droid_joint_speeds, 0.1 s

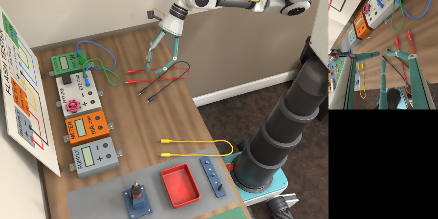R joints -28 19 18 128 47 -71 144, 390 -326 104, 54 34 -77, -65 -41 -64, 25, tips 0 -19 199, 16 9 200, -17 10 199. Torso joints 525. Base. Camera 617 389 981, -21 -51 -84, -95 31 5

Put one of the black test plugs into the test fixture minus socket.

[0.04, -0.10, -0.10, -0.39, -0.03, 0.27, -0.29, 0.86, 0.000, 0.000, 0.000, 0.000, 0.000, 0.000, 0.000, 0.000, 0.000, 0.000, 0.000, 0.000, 0.00]
